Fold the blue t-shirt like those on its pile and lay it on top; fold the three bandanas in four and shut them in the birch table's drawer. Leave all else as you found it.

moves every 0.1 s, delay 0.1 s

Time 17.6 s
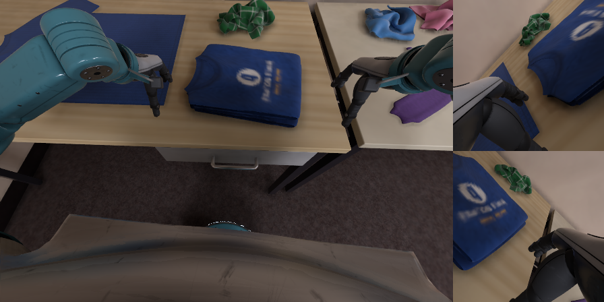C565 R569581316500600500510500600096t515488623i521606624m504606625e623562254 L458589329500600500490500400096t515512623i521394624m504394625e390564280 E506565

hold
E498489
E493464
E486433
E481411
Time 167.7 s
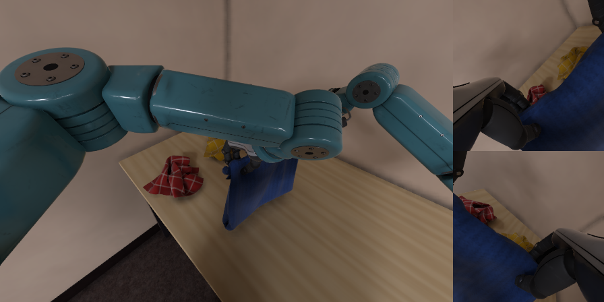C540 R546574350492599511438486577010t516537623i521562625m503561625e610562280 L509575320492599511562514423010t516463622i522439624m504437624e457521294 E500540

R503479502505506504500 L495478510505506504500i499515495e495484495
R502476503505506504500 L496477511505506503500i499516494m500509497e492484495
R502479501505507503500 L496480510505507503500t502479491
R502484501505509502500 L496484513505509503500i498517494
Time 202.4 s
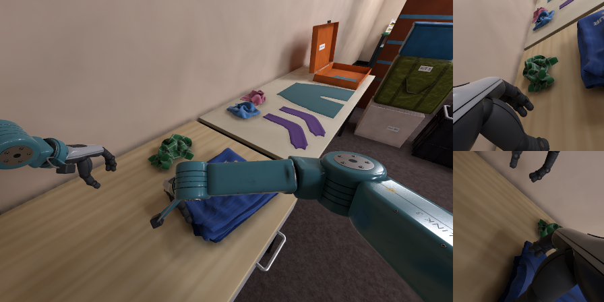C540 R469612319499600500442499581096t515488623i521606624m504606625e558562298 L411598332500600500489500401050t515485625i521420626m504421625e370558246 E500540

R534476500500512499500e524486503
R536482500500511499500e527488502
R539488499500509499500e531492500
R541493499499508499500e533496497
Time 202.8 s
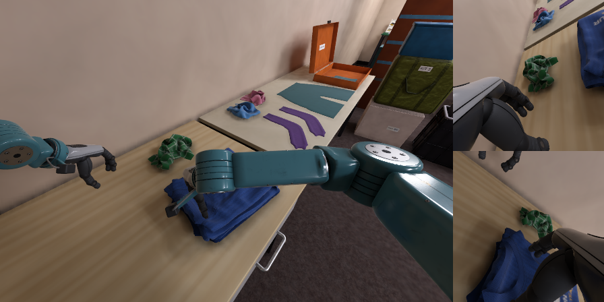C540 R484604319499600501455499589096t515488623i521606624m504606625e570558298 L411598332500600500489500401050t515485625i521420626m504421625e370558246 E500540

R541494499499508499500e534495495
R541494498499508500500
R541495498500507500500
R541495499500507499500
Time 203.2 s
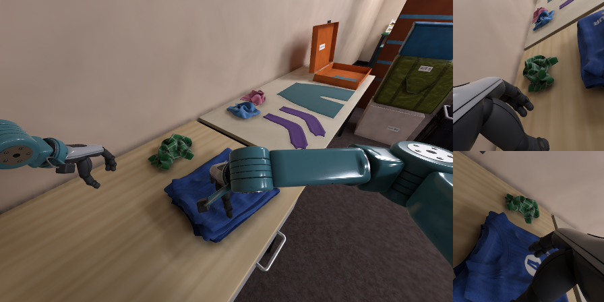C540 R502602318499600500465499594096t515488623i521606624m504606625e585557295 L411597332500600500489500401050t515485625i521420626m504421625e370558246 E500540

R541495499500507499500
R541494499499508500500
R541495499499508500500e532492484
R541495499500507499500
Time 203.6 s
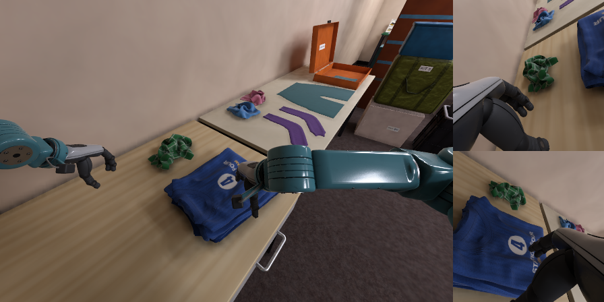C540 R519599318499600500476500597096t515488623i521606624m504606625e599555289 L411597332500600500489500401050t515485625i521420626m504421625e370558246 E500540

R539495498500507499500
R532495498500506500500
R524497499500505500500
R513498500
